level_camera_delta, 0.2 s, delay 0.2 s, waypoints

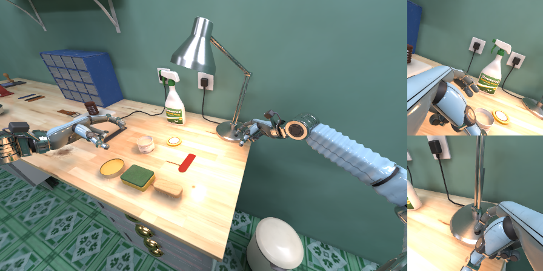R 155 389 505, -70 70 -11, 4 20 98, 52, tips 16 36 127, 17 141 127, 7 69 81, -10 63 71, -20 61 62. L -316 307 418, 86 52 0, -2 4 -100, 100, tips 16 -31 128, 26 -147 128, 7 -147 127, -9 -63 72, -21 -61 62. Camera 435, 0 60 80, 100 0 0

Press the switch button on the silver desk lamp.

R504467485500499499501t500500501i499501500m500500500r500500500l501500500 L500500500500500500501t500500500i500500500m500499499r500500499l501500500
